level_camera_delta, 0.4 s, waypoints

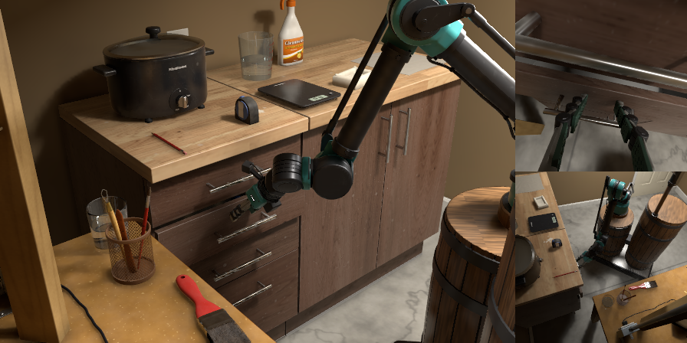R -49 766 1292, -43 72 54, 78 0 62, 53. Camera 1441, -1 45 89, 100 2 0

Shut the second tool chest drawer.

R487500517501500501499
